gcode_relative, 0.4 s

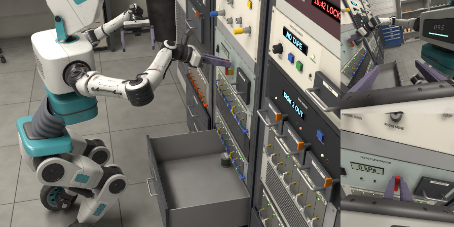R 625 -376 675, 90 -26 -34, -26 -96 6, 16. L 411 62 632, -33 -86 -38, -93 37 -2, 128. Camera -289 -1766 1471, 36 77 -53, 90 -44 -4

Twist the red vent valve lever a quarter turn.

T1 G91 G1 X-1.0 Y-3.6 Z-0.7 A5.3 B-1.6 C0.1 S0.0
